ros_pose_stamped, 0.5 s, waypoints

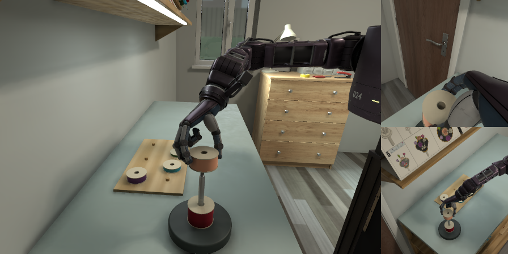R 551 160 181, -18 51 -84, 95 32 0, 51, tips 13 7 105, 20 70 105, 5 70 105, -9 36 47, -19 35 42. Base. Camera 592 550 397, -4 -93 -37, -100 3 2
pose: {position: {x: 0.5509, y: 0.1597, z: 0.1810}, orientation: {x: -0.559, y: -0.779, z: -0.164, w: 0.231}}
gripper: {position: 0.0507}
thumb: {thumb_x: 0.0125, thumb_y: 0.0066, thumb_z: 0.1046}
index: {index_x: 0.0198, index_y: 0.0701, index_z: 0.1052}
middle: {middle_x: 0.0053, middle_y: 0.0698, middle_z: 0.1052}
ring: {ring_x: -0.0089, ring_y: 0.0356, ring_z: 0.0467}
little: {little_x: -0.0186, little_y: 0.0352, little_z: 0.0424}
base: {forward: 0.0000, left: 0.0000, turn_left: 0.000}

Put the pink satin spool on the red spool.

pose: {position: {x: 0.5513, y: 0.1598, z: 0.1518}, orientation: {x: -0.559, y: -0.779, z: -0.164, w: 0.231}}
gripper: {position: 0.0366}
thumb: {thumb_x: 0.0122, thumb_y: 0.0256, thumb_z: 0.1026}
index: {index_x: 0.0188, index_y: 0.0607, index_z: 0.1045}
middle: {middle_x: 0.0053, middle_y: 0.0590, middle_z: 0.1033}
ring: {ring_x: -0.0081, ring_y: 0.0349, ring_z: 0.0472}
little: {little_x: -0.0183, little_y: 0.0352, little_z: 0.0423}
base: {forward: -0.0002, left: 0.0002, turn_left: 0.000}
